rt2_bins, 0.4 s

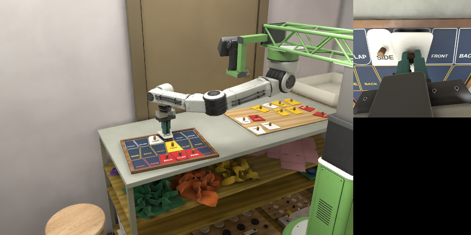R 630 474 51, 0 0 -100, 6 -100 0, 12. Base. Camera -736 1030 762, 84 -38 -39, -42 -91 -3

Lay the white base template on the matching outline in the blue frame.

0 128 127 119 128 128 128 254 128 128 128
